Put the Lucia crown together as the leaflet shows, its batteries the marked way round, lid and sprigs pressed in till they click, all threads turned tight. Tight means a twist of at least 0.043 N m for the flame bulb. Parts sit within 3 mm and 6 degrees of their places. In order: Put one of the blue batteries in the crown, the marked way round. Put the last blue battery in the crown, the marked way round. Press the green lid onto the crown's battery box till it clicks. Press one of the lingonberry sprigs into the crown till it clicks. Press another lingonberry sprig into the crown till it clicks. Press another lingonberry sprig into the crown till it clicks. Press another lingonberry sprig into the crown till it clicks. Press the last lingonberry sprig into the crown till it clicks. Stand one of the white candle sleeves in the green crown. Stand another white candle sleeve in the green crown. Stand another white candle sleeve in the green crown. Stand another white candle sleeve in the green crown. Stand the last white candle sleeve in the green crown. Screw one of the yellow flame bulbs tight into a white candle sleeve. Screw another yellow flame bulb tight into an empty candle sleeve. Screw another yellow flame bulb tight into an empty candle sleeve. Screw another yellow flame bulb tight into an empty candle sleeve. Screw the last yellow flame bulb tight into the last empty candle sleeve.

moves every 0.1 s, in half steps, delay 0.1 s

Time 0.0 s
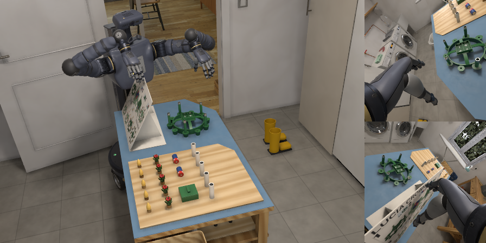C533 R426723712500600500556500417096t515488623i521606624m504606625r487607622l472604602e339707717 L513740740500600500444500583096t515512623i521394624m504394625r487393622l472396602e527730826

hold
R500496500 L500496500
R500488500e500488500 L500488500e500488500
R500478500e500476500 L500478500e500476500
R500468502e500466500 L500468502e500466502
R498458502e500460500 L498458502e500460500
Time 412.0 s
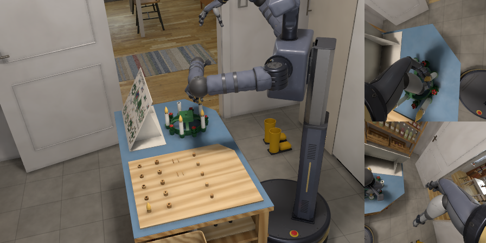C533 R530673750500600500407500536096t515488623i521606624m504606625r487607622l472604602e604657796 L508762704527590465557456430012t515467624i524441625m506439625r490459557l479460552e508700623

L509500502500614500500
L508500500500612498500
L508500500500612498500r500498499l500499499e501504514
L508500498500612500500e501502514
L507500496500612500500e501502514
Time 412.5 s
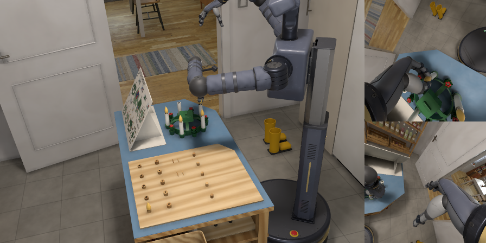C533 R530673750500600500407500536096t515488623i521606624m504606625r487607622l472604602e604657796 L508762704487590458476456413012t515467624i524441625m506439625r490458556l478458551e508701625

L507500494498612498500e501502516
L505500493498612498500e501500516
L502500491500612500500
L502500491500614500500
L500500492498614500500e501494512
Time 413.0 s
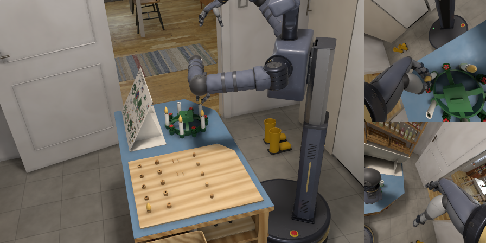C533 R530673750500600500407500536096t515488623i521606624m504606625r487607622l472604602e604657796 L509762704456590495411456488012t515467624i524441625m506439625r490457556l478458551e509702629

L498500492498612500500e500488508
L496500493498612500500e499486506
L494500493498612500500
L495500495498598500500
L495500497500574500500t500488496m500506498
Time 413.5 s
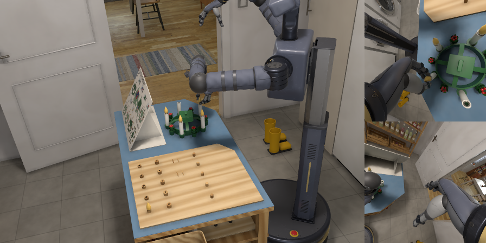C533 R530674750500600500407500536096t515488623i521606624m504606625r487607622l472604602e604657796 L509763703472590533443456570012t515467624i524441625m506439625r490457556l478458551e508699630

L498500498500544500500t500494498i499503499m500503499
L500500500500518500500t500501500i500499500m500499500
Lt500501500i500498500m500498500
Lt500503500i500497500m500496500
Lt500504500i500496500m500496500
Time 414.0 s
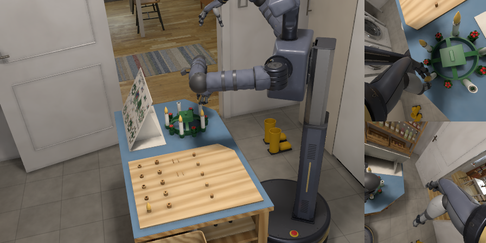C533 R530674750500600500407500536096t515488623i521606624m504606625r487607622l472604602e604657796 L508763703480590538458456580016t515469624i524438625m506438625r490457556l478458551e508699630

Lt500505500i500493500m500495500r500502502l500501502
Lr500501504l500501503
Li499497500r500502507l501502506
Ll501501503
Lr500500504
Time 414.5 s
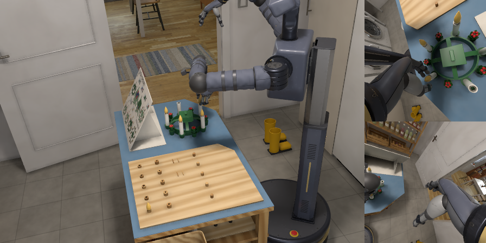C533 R530674750500600500407500536096t515488623i521606624m504606625r487607622l472604602e604657796 L509763703480590539458456580027t515474624i524432625m506433625r490459561l478460555e508699630

L500498500500484500500r500500502l500500502
L502498502500456500500r500500502
L505500503500426500500r500500502e500500502
L505502505500404502500r500500502l500500502
L503500505500392502500r500501501
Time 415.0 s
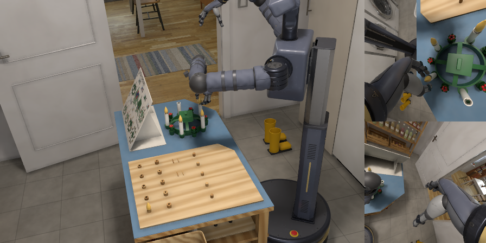C533 R530673750500600500407500536096t515488623i521606624m504606625r487607622l472604602e604657796 L509763704463590524425456549027t515474624i524432625m506433625r490459565l478460558e509700631

L501500506500388500500
L499500506502388500500l501501501e500506490
L499500506502388500500
L499500506500388500500
L497500505500388502500e499498484
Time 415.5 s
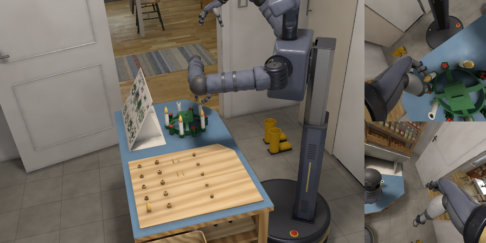C533 R530674750500600500407500536096t515488623i521606624m504606625r487607622l472604602e604657796 L508763704461590479420456459027t515474624i524432625m506433625r490460566l479461560e509702629

L495498505502388502500
L493498504502388500500
L492500502502388500500e498492482
L494500501500388502500
L494500501500388502500
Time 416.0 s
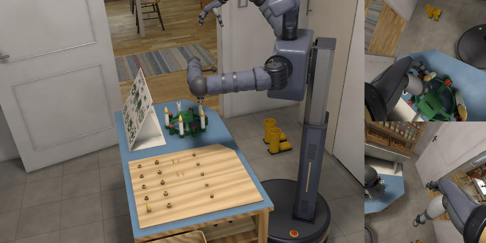C533 R530674750500600500407500536096t515488623i521606624m504606625r487607622l472604602e604657796 L508763704498590456497456410027t515474624i524432625m506433625r490460566l479461560e508700625

L494500499502386500500
L493500495502386500500e499496488
L495500495500388500500
L495498495500388500500
L497500495500388500500e500500500
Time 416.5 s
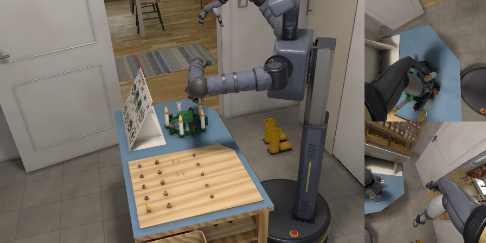C533 R530673750500600500407500536096t515488623i521606624m504606625r487607622l472604602e604657796 L508763704537590477577457453027t515474624i524432625m506433625r490460566l479461560e508700622

L499500494500388502500
L499500494500388502500
L501500494500406500500e501504512
L501500496500432500500
L502500498500460500500
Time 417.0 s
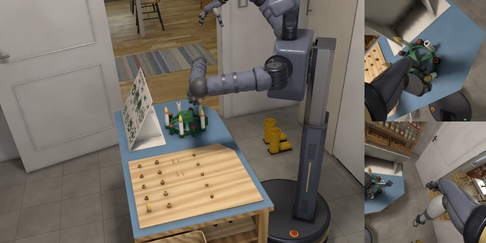C533 R530673750500600500407500536096t515488623i521606624m504606625r487607622l472604602e604657796 L508763703540590515585457531027t515474624i524432625m506433625r490460566l479461560e508701623

hold
hold
Lt500499500i500501500
Lt500495500i500505500m500504500
hold
Lt500495500i500505500m500504500
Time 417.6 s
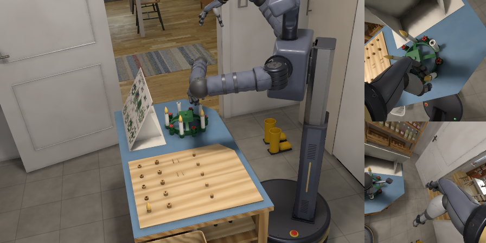C533 R530674750500600500407500536096t515488623i521606624m504606625r487607622l472604602e604657796 L508763704539590518583457537020t515471624i524436626m506435625r490460566l479461560e508702624

Lt500496500i500505500m500504500
Lt500496500i500501500m500504500
Lt500498500m500505500
Lt500497499i500504499m500501499
Lt500493497i499507498m500502498r500499498l500500498
Lt500491497m500503498r500500497
Lm500504498l501500497
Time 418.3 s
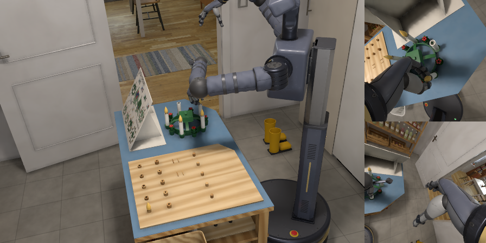C533 R530674750500600500407500536096t515488623i521606624m504606625r487607622l472604602e604657796 L508763703539590518583457536014t515467624i524438626m506438625r490460565l479461559e508702624

L500498502500514500500r500500497
L498498502500538500500t501492498r500500497l501499497
L499500504500566500500r500500497
L499500506500592498500
L502500508500608498500m500503499r500500497l500500498e499488494
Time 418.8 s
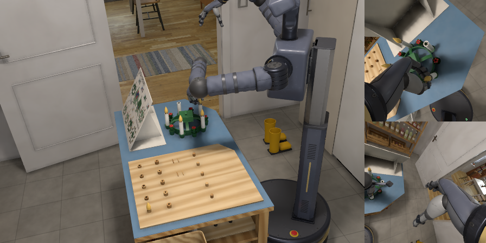C533 R530674750500600500407500536096t515488623i521606624m504606625r487607622l472604602e604657796 L508763704542590506590457513014t515467624i524438626m506439625r490460561l479460555e508701623

L504498509500612500500
L504498507500612500500t500490497i499507498m500504499r500499497l500500498
L506500507500612500500t500489497l500499498
L507500505500612500500t501488496i499508498m500505498e500496508
L509500502500612500500r499499499
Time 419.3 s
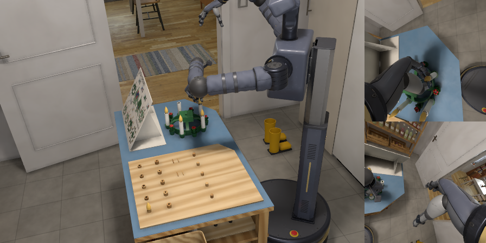C533 R530674750500600500407500536096t515488623i521606624m504606625r487607622l472604602e604657796 L508763704523590463549456425013t515467624i524439625m506439625r491459557l479459552e508700624

L508500500500612500500l500499499
L508500500500612498500r499498499
L510500498500614498500t500490497i498507498m500504499
L507500496500614500500t500492498i498506498m500503499e501500514
L507500494498612500500
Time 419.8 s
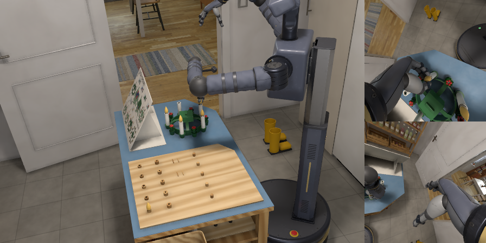C533 R530674750500600500407500536096t515488623i521606624m504606625r487607622l472604602e604657796 L508763704483590459467456416013t516467624i524439626m506439625r490458556l478458551e508702626

L505500493498612500500
L504500491500612498500
L502500491500612498500e501496512
L500500490498612500500e500490510
L498500490498612500500e500488508
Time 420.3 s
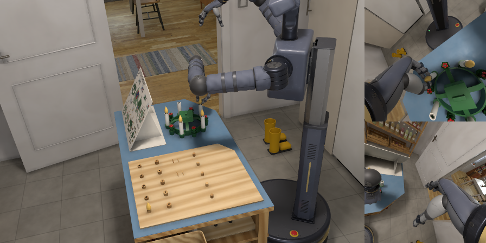C533 R530674750500600500407500536096t515488623i521606624m504606625r487607622l472604602e604657796 L509763704457590494411456488013t516468624i524439626m506440625r490457556l478458551e509701630

L496500493498612500500
L494500493498612500500
L495500495500598500500
L495500497500574500500t500490497
L498498498498546500500t500495499i500503500m500501500
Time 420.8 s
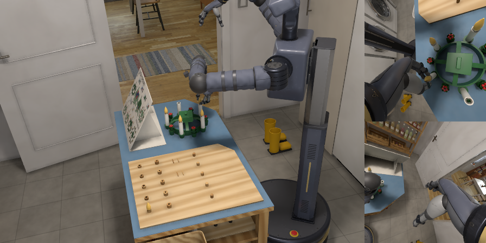C533 R530673750500600500407500536096t515488623i521606624m504606625r487607622l472604602e604657796 L509763703474590536448456573013t516468624i524439626m506440625r490457556l478458551e508699630

L500498500498520500500t500501500i500499500m500499500
Lt500502500i500498500m500498500
L500500500t500503500i499497500m500497500
Lt500504500i500497500m500496500
Lt500504500i500495499m500496500r500501502l500501502
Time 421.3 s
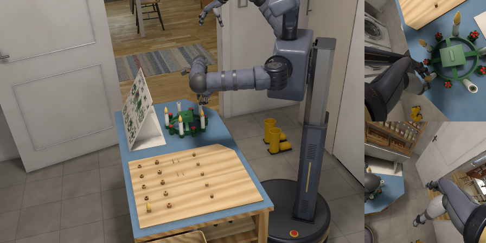C533 R530674750500600500407500536096t515488623i521606624m504606625r487607622l472604602e604657796 L508763703479590538459457580019t516470624i524436626m506437625r490457556l478458551e508699630

Li500497499m500497500r500501504l500501503
Lm500498500r501503505l501503504
Lr500501506l501502505
Lr500500504l500500503
L502500502500482500500t499501500r500499503l500500503e500496500
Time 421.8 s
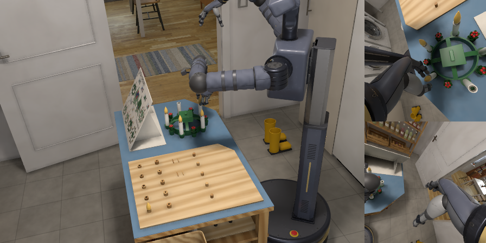C533 R530674750500600500407500536096t515488623i521606624m504606625r487607622l472604602e604657796 L508763703479590538459457580026t516473624i524432625m506433625r490460562l479461556e508699630

L502500502500454500500r500500502
L503500503500426500500m501499500r500500502l501501502
L505500505502404500500e500506502
L504500507502392502500r500500501l500500501
L501500506500388502500
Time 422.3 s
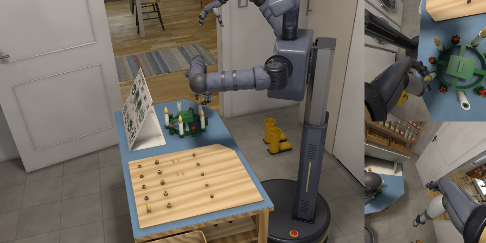C533 R530674750500600500407500536096t515488623i521606624m504606625r487607622l472604602e604657796 L509763704461590520420456541027t515474624i524432625m507432625r490459565l479461559e509700631

L501500506500388500500
L499498506502388500500e499502486
L497500507502388500500
L497500505500388502500
L495500505500388502500e499496484
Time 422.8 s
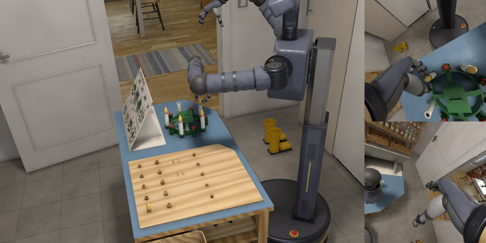C533 R530674750500600500407500536096t515488623i521606624m504606625r487607622l472604602e604657796 L508763704463590475425456451027t515474624i524432625m507432625r490459566l478461559e509702628

L495500503502388502500
L494500501502388500500
L494498501502388500500e499494484
L492498500500388502500
L491500498500388502500
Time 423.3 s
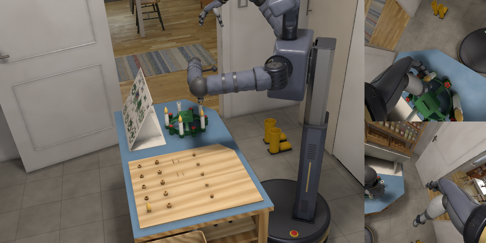C533 R530673750500600500407500536096t515488623i521606624m504606625r487607622l472604602e604657796 L508763704503590456506456410027t515474624i524432625m507432625r490459566l478461559e508700624

L493500497502388500500e499496488
L495500497502388500500
L497500495500388500500
L496500493500386500500e500502500
L496500493500386502500e499496506
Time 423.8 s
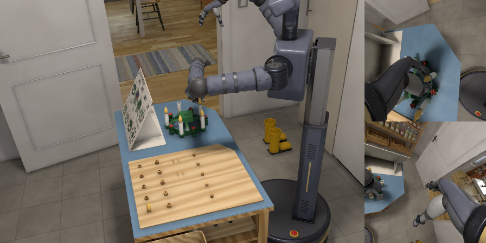C533 R530674750500600500407500536096t515488623i521606624m504606625r487607622l472604602e604657796 L508763704539590481581457461027t515474624i524432625m507432625r490459566l478461559e508700622

L499500494500388502500
L501500496500406500500
L501500496500432500500
L502500498500462500500
L502498500500486500500
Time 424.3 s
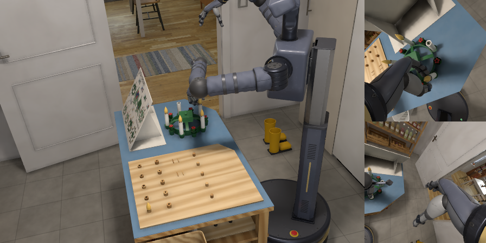C533 R530673750500600500407500536096t515488623i521606624m504606625r487607622l472604602e604657796 L508763703539590517584457534027t515474624i524432625m507432625r490459566l478461559e508702623

hold
L500500500
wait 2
Lt500495500i500504500m500504500
hold
Li500504500m500504500
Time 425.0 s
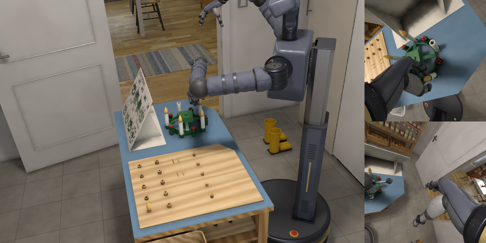C533 R530674750500600500407500536096t515488623i521606624m504606625r487607622l472604602e604657796 L508763704539590518583457536026t515473624i524433625m507433625r490459566l478461559e508702624

Lt500496500i500504500m500505500
Lt500497500i500504500
Lt500496500i500504500m499500500
Lt500498499i500500499m499501499
Lt501493498i499502499m500504498r500500499l501500499
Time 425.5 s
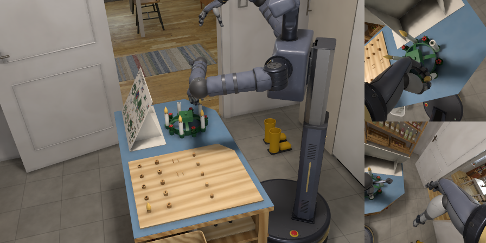C533 R530674750500600500407500536096t515488623i521606624m504606625r487607622l472604602e604657796 L508763703539590518583457536015t515468624i524438625m506437625r490459566l478461559e508702624

Lt501492497i499503498r500500497l501499497
Li499504499
L500500500500504500500m500505499r500500497
L498500502500526500500t500493498r500500497l500500498
L499500504500552498500l500500498
L499500506500580498500r500500497l500499498e499488496
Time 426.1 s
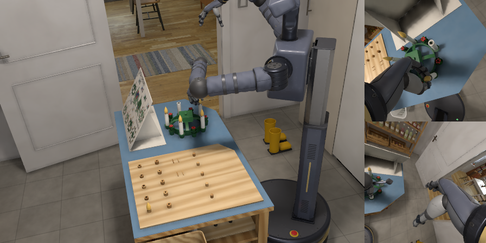C533 R530674750500600500407500536096t515488623i521606624m504606625r487607622l472604602e604657796 L508763704541590512587457525014t515467624i523438625m507438625r490459561l479460555e508702623

L500500508500602500500r500500497l500499498
L502500510500610500500
L504500507500612500500t500491497i500504499m499505497r500499497l500499498e500496498
L506500507500612500500t501490497m499506497l500499498e500494498
L507500505500612500500t501489497i499505499e499496506
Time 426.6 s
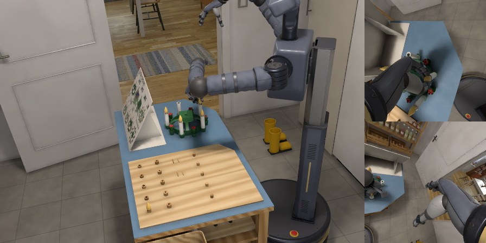C533 R530674750500600500407500536096t515488623i521606624m504606625r487607622l472604602e604657796 L508763704533590472570457443013t515467624i524439625m506438625r490459557l478459552e508700623

L509498504500612498500r499499499
L509498502500612498500
L508500500500612500500r500498499
L508500498500612500500
L507500496500614500500e501498514
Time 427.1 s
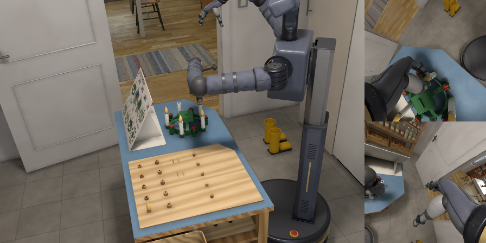C533 R530674750500600500407500536096t515488623i521606624m504606625r487607622l472604602e604657796 L508763704497590456495456410013t515466624i523439625m506438625r490458556l478458551e508701625

L507500496500614500500
L507500494498612500500
L505500493498612498500t500491498i500504499
L505500493498612498500t500493498i500503499m500505498
L502500491500612500500e500492510
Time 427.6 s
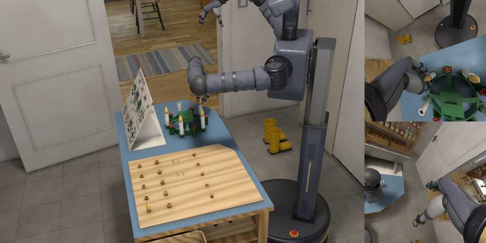C533 R530674750500600500407500536096t515488623i521606624m504606625r487607622l472604602e604657796 L509763704459590485416456470013t515467624i524439625m506438625r490457556l478458551e509702630

L500500492500612500500t500491497i499504499e500488508
L498500490498612500500t501489497e500490508
L496500491498612500500m500505498e499490506
L494500493498608498500
L495500495498586498500
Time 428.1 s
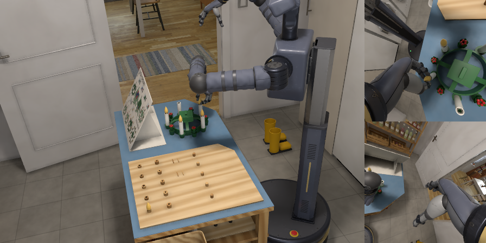C533 R530674750500600500407500536096t515488623i521606624m504606625r487607622l472604602e604657796 L509763704463590525426456551013t515467624i524439625m505439625r490457556l478458551e509699631

L497500497500560500500t500492498i499503499m500504499
L498500498500532500500t500498500i500501500m500501500
Lt500501500i500499500m500499500
Lt500502500i500498500m500497500
Lt500503500i500496500m500496500
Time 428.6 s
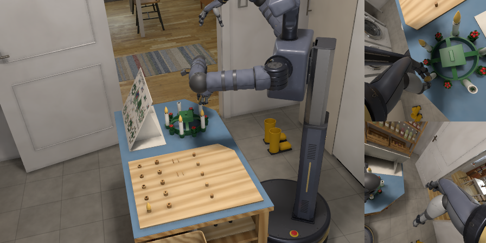C533 R530673750500600500407500536096t515488623i521606624m504606625r487607622l472604602e604657796 L508763703480590538459457580014t515468625i524438625m505438625r490457556l478458551e508699630

Lt500505500i500495500m500495500
Lr500501502l500500503
Lm501498500r500502506l500501504
Lt500502500r500502504l501503504
Lr500502506l501502505
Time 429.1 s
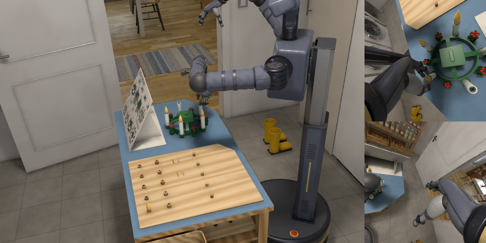C533 R530673750500600500407500536096t515488623i521606624m504606625r487607622l472604602e604657796 L508763703480590538458457580025t515473624i524433625m506433625r490458559l478459554e508699630

L502500500500494500500r500501505l500500503
L502500502500470502500l500500503
L503500503500440502500e501504504
L505500503500414500500r500500501
L503498505502396500500e500506502
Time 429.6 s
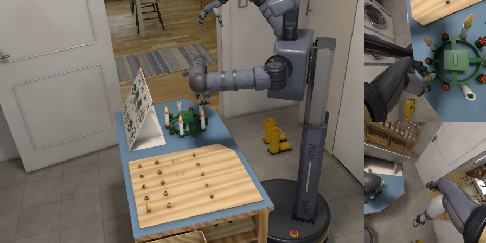C533 R530673750500600500407500536096t515488623i521606624m504606625r487607622l472604602e604657796 L508763703468590530436456563026t515474624i524433625m506433625r490460565l478461559e509700631

L504500507502390500500
L501500506502388502500
L499500506500388500500e499502488
L497498507500388500500
L497500507500388502500l500500501
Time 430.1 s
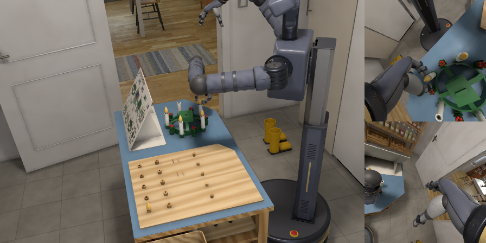C533 R530674750500600500407500536096t515488623i521606624m504606625r487607622l472604602e604657796 L508763704457590493411456486026t515474624i524433625m506433625r490460565l478461559e509701630

L497500505502388502500
L495500503502388500500e498496482
L495500503502388500500
L492498502500388502500
L492498500500388502500
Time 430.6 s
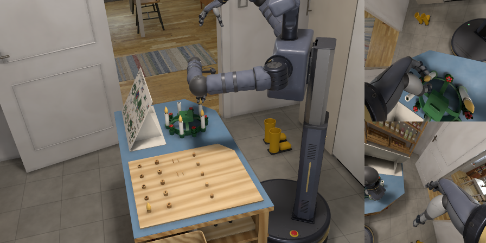C533 R530673750500600500407500536096t515488623i521606624m504606625r487607622l472604602e604657796 L508763704485590459469456416026t515474624i524433625m506433625r490460566l478461560e508701626

L494500499502388500500e499490484
L493500497502388500500
L493500497500388502500
L497500495500386500500
L497500495500386500500e500500500
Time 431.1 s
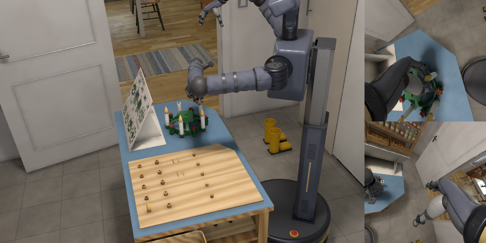C533 R530674750500600500407500536096t515488623i521606624m504606625r487607622l472604602e604657796 L508763704531590470565457438026t515474624i524433625m506433625r490460566l478461560e508700622

L497500495500388500500
L499500494500388500500
L500500492500394500500e500504510
L501500494500418502500
L502498498500448502500
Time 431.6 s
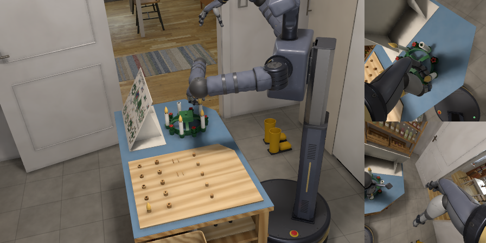C533 R530674750500600500407500536096t515488623i521606624m504606625r487607622l472604602e604657796 L508763703542590511587457522026t515474624i524433625m506433625r490460566l478461560e508701623

L502500500500474500500
L500500500
hold
hold
Lt500494500i500505500m500505500
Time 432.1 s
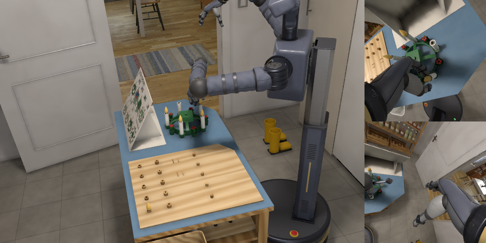C533 R530674750500600500407500536096t515488623i521606624m504606625r487607622l472604602e604657796 L508763704539590518583457537026t515474624i524433625m506433625r490460566l478461560e508702624

hold
Li500505500m500505500
Lt500495500i500505500m500505500
Lt500495500i500505500m500505500
Lt501500500i500505500m500501500
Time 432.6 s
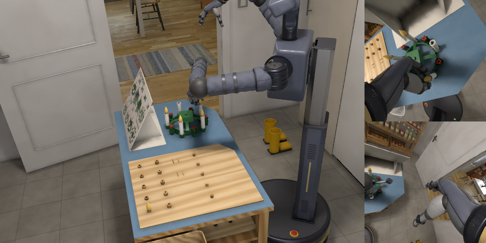C533 R530674750500600500407500536096t515488623i521606624m504606625r487607622l472604602e604657796 L508763704539590518583457537015t515468625i524439626m506438626r490460566l478461560e508702624

Lt501495498i499502499m500502498l501500499
Lt501490496i499503498m500504497r500500498l501500498
Lt501487496i499504498m500505498r500500497l501500497
Lt501490498i499503499
L500500500500506500500t501491498r500500497l501500497
L498500502500524500500i499504499r500500497
